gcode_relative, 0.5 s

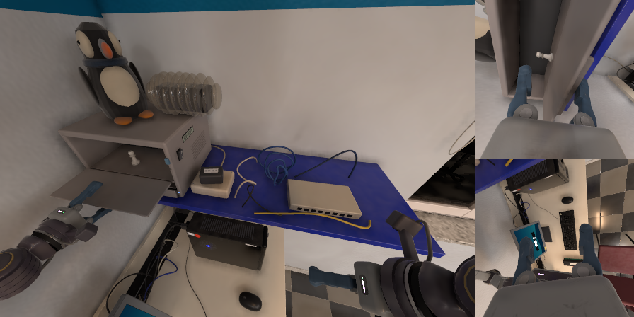R 350 -125 704, 28 29 -92, 6 -96 -28, 72. L 429 423 670, 100 0 -9, -9 0 -100, 68. Base. Camera 244 18 1009, 77 16 -62, 21 -98 0

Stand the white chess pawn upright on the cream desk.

T2 G91 G1 X-23.7 Y0.2 Z-6.8 A0.0 B1.6 C0.3 S67.8
